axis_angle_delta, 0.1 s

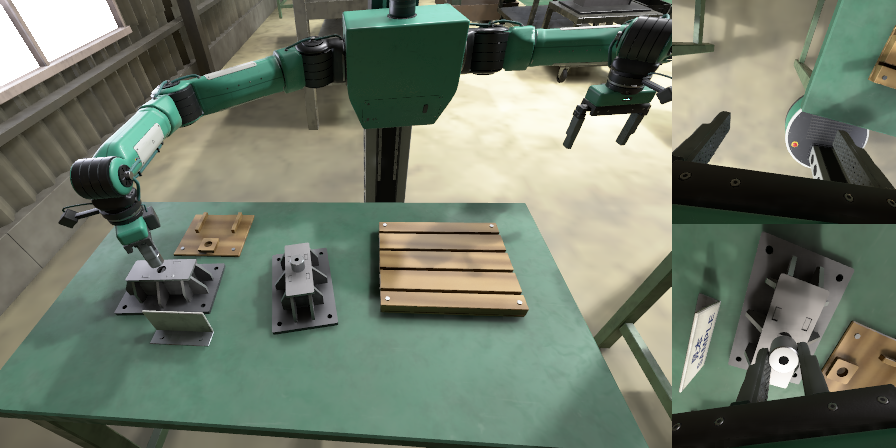R 620 -615 941, -1 0 -100, -89 -46 1, 29. L 450 384 1049, -1 0 -100, 0 -100 0, 110. Base. Camera 1129 -200 1476, -73 -2 -68, 3 100 -6

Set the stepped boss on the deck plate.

right position: 0.0 0.0 -0.7; rotation: -0.58 -0.78 0.22 0.2; gripper: 0.0
left position: 0.0 0.0 0.0; rotation: -1.00 -0.01 -0.07 0.1
base: 0.0 0.0 0.0
